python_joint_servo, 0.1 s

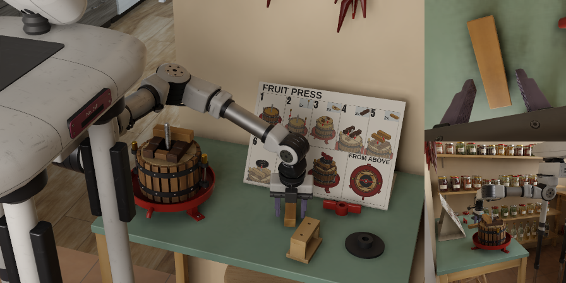R joints 6 92 108 96 98 76 62, 591 -407 25, 14 3 -99, 23 -97 0, 56. Torso joints 636. Base. Camera -825 -750 1113, 80 32 -51, 36 -93 -3
arm.servo_j([0.110, 1.606, 1.886, 1.673, 1.703, 1.320, 1.091])
arm.gripper.move(0.056)
torso.move(0.636)
base.move(0.000, 0.000, 0.000)

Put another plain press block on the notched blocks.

arm.servo_j([0.111, 1.600, 1.892, 1.669, 1.711, 1.313, 1.091])
